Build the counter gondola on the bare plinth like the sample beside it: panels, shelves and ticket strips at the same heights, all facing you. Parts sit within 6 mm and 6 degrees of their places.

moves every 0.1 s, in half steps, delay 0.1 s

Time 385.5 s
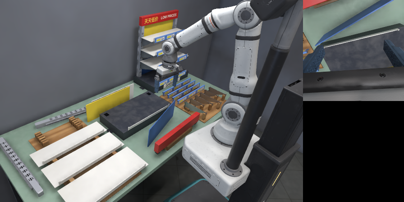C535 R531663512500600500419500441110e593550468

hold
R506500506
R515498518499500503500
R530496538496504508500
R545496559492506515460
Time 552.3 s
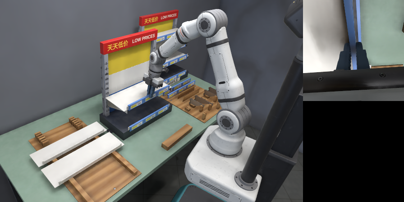C535 R512689527489599491572501430009e565566483

R500506500500500500500
hold
hold
R500502500500500500521
hold
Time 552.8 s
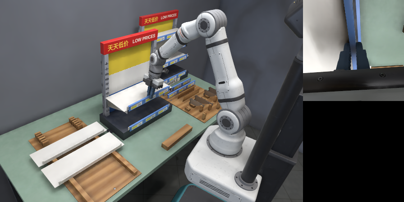C535 R513689527489599490572501430009e564566483

hold
R500500500
hold
hold
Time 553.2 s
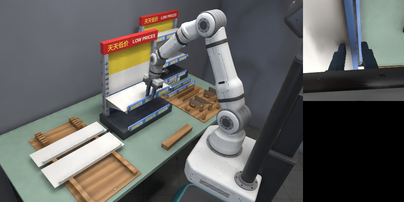C535 R512689527489599490572501430030e564566483

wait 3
R500492500
R503482501
R508468506500502500500
R520458514500504500505
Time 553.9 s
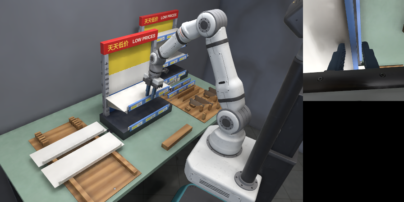C535 R513687527489599490572501430030e566565482

R540454531500510500500
R562456546500520500500
R583466563500532500500
R596476571500544500500
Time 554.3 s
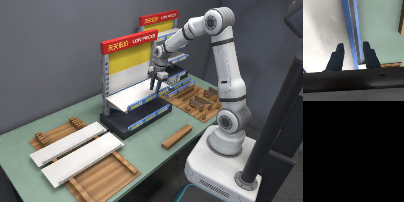C535 R522678534488599492564501423035e574562481

R603490575498552501500
R606502576498558501500
R605518574500562500500
R605530572500562500500
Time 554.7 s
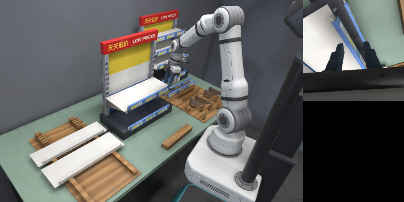C535 R543677549485599496532501405035e583561485

R603542568500562500500
R605552566500560500500
R601560561500560500500
R600566557500560500500
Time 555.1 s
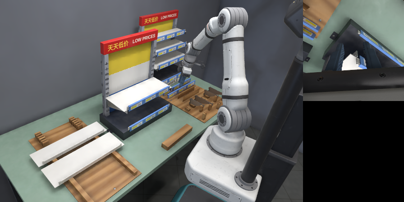C535 R564686563484599502490500401035e590565495

R597568556500560500500
R599570555500558500500
R599570555502554499500
R598570553502548499500
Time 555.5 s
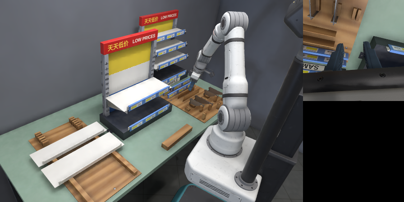C535 R584700573485599508451500413035e598573508

R593564549500536500500
R581558540500526500500
R561544530500516500500
R540528518
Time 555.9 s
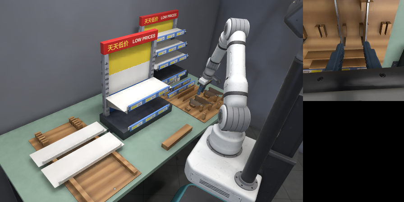C535 R602712582487599511431499427035e606583517

R520512508501502497500
R507504502
hold
hold
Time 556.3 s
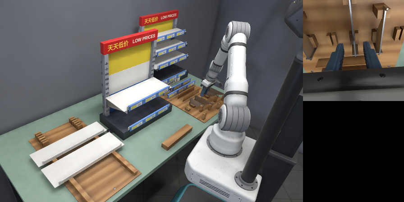C535 R606715584488599512430500428035e607584519

R500510500
R498520501
R498536501
R500546500
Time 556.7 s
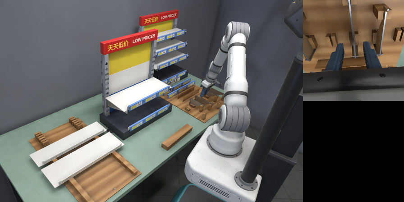C535 R606718584488599512430500428035e607586521

R501552497
R502548499
R500536500
R500522500501500502465
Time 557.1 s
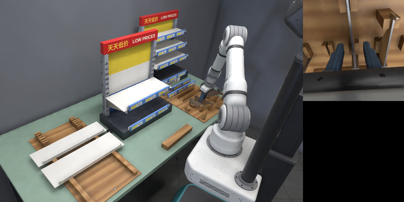C535 R606727584488599512430500428035e608592525

R500510500
hold
hold
hold
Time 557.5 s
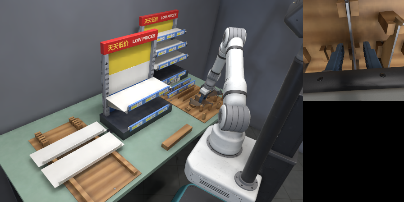C535 R606729584487598512430500428035e608593526

hold
hold
hold
hold
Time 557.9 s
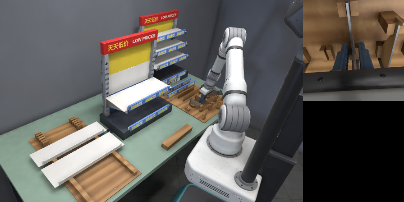C535 R606729584487598512430500428008e608593526

hold
R500494500
R500488500
R500474500
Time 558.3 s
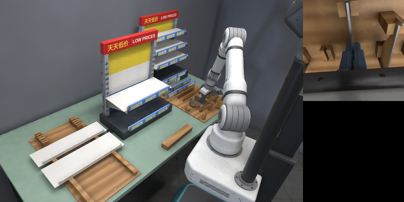C535 R606729584487598512430500428002e608592525

R498462501
R492446501
R482438498
R463428496
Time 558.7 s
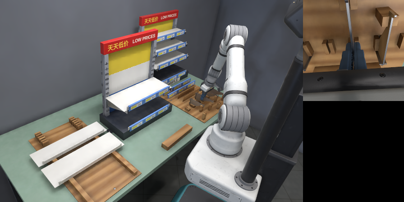C535 R605720584487598512430500428002e607586521

R443420494
R423414490
R409412487
R399414483
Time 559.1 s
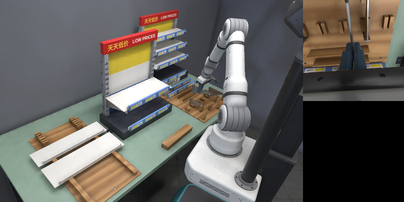C535 R592704583488599512430500428002e599576511

R396418480
R394424479
R389430478
R383440479
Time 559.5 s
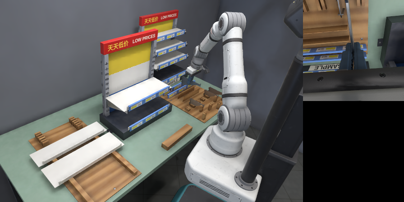C535 R571688579488599512430500429002e589569501

R379446480
R377454485
R378460489
R388468494
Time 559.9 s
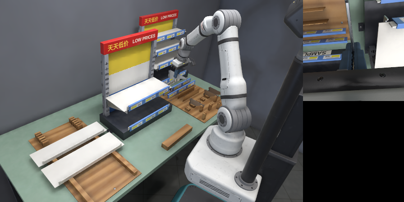C535 R547678576488599512430500429002e580568496

R406476498
R435484501
R460492501
R482496502
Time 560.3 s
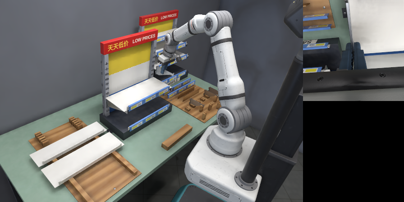C535 R530673576488599512430500429002e574569496

hold
hold
hold
hold
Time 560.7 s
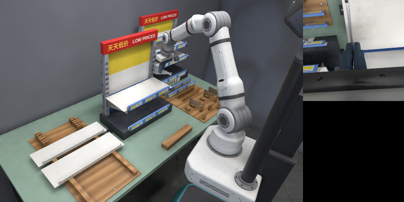C535 R528673576488598512430500428002e573570496

hold
hold
R502498499
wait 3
R497500503
R495502504
R492502507
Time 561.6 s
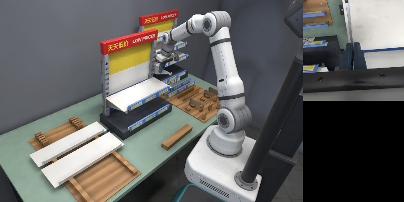C535 R528673576488598512430500428002e573570497

R492500507
R492498507
R494498506
R496498506
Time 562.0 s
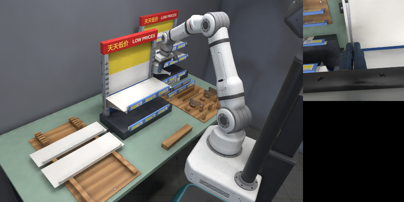C535 R527673577488599512430500429002e572571498

R499500504
R500500506503500501500
R501500508
R502500506
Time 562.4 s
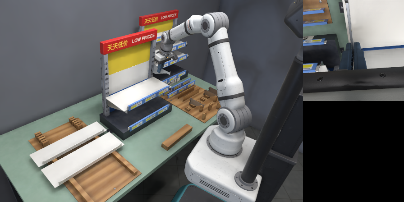C535 R526673578488598512430500428002e572571498

hold
R501500504
R499500503
hold
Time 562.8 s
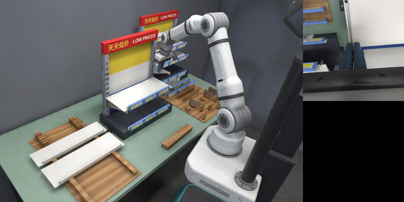C535 R526673579487598512431500428002e572572498

hold
hold
R497498503
R493498504
R493502504
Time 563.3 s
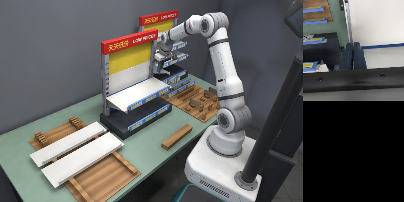C535 R526673579488598512430500428002e571572499

R495508504
R499512503
R500512500
R505508496
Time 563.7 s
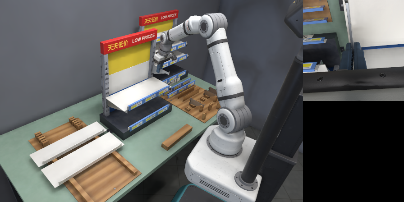C535 R525675580488599512430500428002e571573499

R508504493
R508500493
R505500496
hold
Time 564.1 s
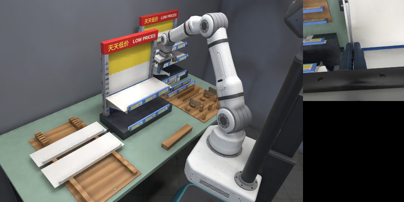C535 R526676579487598513430500428002e572572499

hold
R505500496499500498521
hold
hold
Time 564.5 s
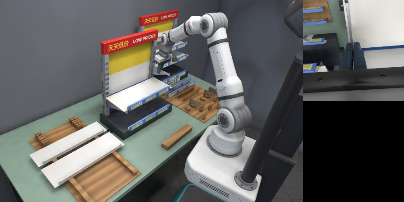C535 R526676578488598513430501428011e572572499

hold
hold
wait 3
R500490500
R500480500
